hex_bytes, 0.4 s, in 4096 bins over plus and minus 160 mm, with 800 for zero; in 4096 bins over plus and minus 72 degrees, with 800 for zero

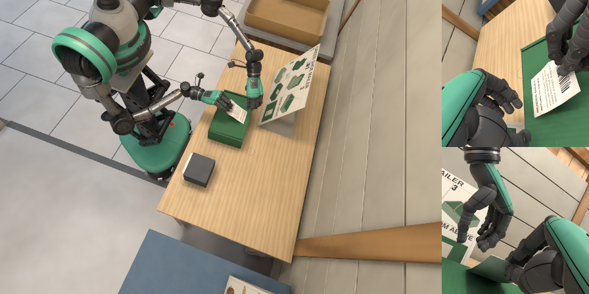R 114 900 637, 79 55 -25, 48 -83 -29, 0, tips 15 40 124, 20 50 125, 4 53 125, -12 48 121, -28 50 109. L 209 903 659, 9 100 -3, -4 3 100, 30, tips 15 -24 124, 21 -69 125, 4 -69 125, -12 -70 122, -28 -72 110. Base. Camera 1840, 7 91 42, 100 -8 0

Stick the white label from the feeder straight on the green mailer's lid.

7C064A829800800800FFF8008008008008008008008008008008008008008008008736BF844800800800AEF800800800800800800800800800800800800800800800800800800
